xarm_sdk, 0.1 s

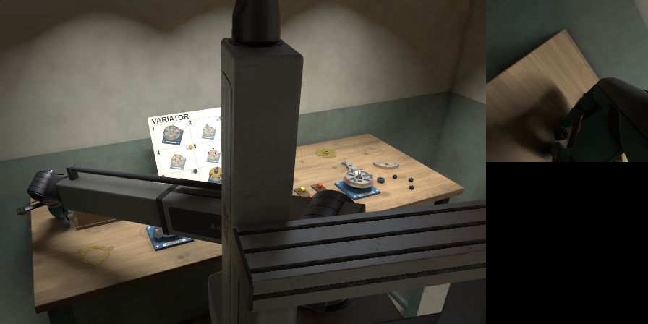R 641 606 865, 6 -25 -97, 97 22 0, 9, tips 14 28 121, 16 67 123, 6 36 86, -9 31 78, -18 32 70. Base. Camera -582 304 1674, 87 -19 -46, -21 -98 2
arm.set_servo_cartesian([641.3, 605.8, 864.6, 179.9, 14.7, 103.0])
arm.set_gripper_position(80)
arm.move_thumb(14.4, 28.0, 121.2)
arm.move_index(15.6, 67.1, 122.6)
arm.move_middle(6.1, 36.5, 86.3)
arm.move_ring(-8.7, 31.3, 78.3)
arm.move_little(-18.3, 32.2, 70.3)
base.move(0.0, 0.0, 0.0)

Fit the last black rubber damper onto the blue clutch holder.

arm.set_servo_cartesian([641.4, 605.5, 861.9, 179.9, 14.7, 103.0])
arm.set_gripper_position(78)
arm.move_thumb(15.2, 28.8, 122.2)
arm.move_index(15.6, 67.3, 122.6)
arm.move_middle(5.7, 35.8, 86.2)
arm.move_ring(-9.2, 31.3, 77.4)
arm.move_little(-17.9, 32.1, 70.5)
base.move(-0.1, 0.2, 0.0)
